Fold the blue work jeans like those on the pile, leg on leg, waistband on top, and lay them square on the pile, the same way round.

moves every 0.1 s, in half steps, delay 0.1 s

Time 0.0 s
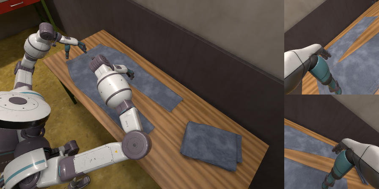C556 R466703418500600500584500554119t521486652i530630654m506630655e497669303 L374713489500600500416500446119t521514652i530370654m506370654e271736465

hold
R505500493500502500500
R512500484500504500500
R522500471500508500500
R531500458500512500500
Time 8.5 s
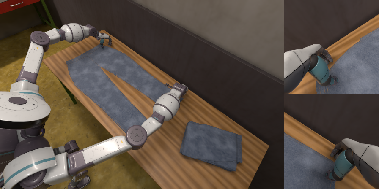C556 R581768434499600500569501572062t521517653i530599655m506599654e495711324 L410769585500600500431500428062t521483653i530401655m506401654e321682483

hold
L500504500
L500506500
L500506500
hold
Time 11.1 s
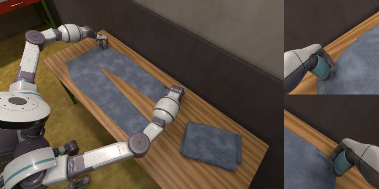C556 R576768430500600500569500572012t521540652i530569655m506575654e499711314 L406770580500600500431500428011t521460653i530430656m506427655e314681482

Rt500502501i500495500m500495500 Lt500495500i500509499m500506500
Rt500504500i500494499m500495500 Lt501495500i500508499m500506500
Rt500505500i500494499m500495500 Lt500493500i500504499m500506500
Rt500505500i500495499m500495500 Lt500499499m500506499
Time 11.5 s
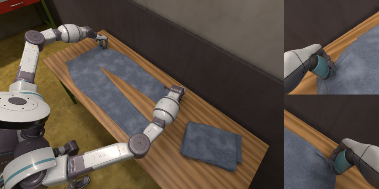C556 R576768430499600500569500572004t521542653i530565655m506569655e499711313 L405770580501600500431500428002t521457654i530436655m506434655e314681482

Rt500501500m500495500 Lt501492498i500506498m500503499
Ri500497499m500495499 Lt502480493i499515494m500506496
Ri500498499m500494499 Lt503469489i498521491m500509495
Rt501510498i500495498m500498499 Lt504466487i498523490m501509495
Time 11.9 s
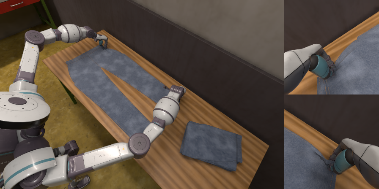C556 R576768430499600500569500572002t521542654i530564655m506564655e499711313 L405770580501600500431500428000t521455654i531437655m506439653e314681482

Rt502521493i499487495m500496497
Rt503531488i498480491m501493495
Rt503533487i498478490m501491495 Lt504467486m500507496
hold
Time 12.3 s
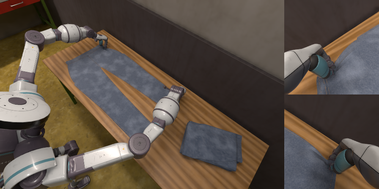C556 R576768430499600500569500572000t522545653i535562655m506563653e499711313 L406770580501600500431501428000t521455654i530438655m507440653e314681482

Ri494481491
Ri496479490
hold
hold
R502498498i499478490 L496500501
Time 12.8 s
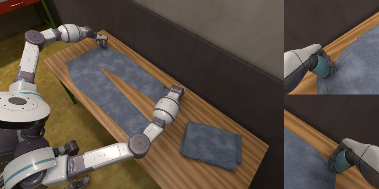C556 R576768430500600500569500572000t520546653i529564655m506562653e499711313 L406770580501600500431501428000t520455654i530438655m506440653e314681482

R499486496 L496488499
R497470492 L494472497
R493458489 L491458495
R490452487 L491452491
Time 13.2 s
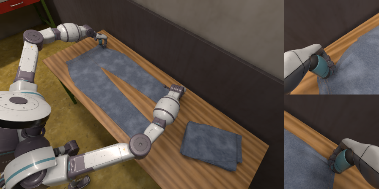C556 R575763429500600500569500572000t521546653i530564655m506562653e500708310 L405765579500600500431500428000t520455654i530438655m506440653e311679481

R490454487 L491454491
R490458487e505472473 L489458491
R488460485500500500500 L487460490
R488464485 L487466490
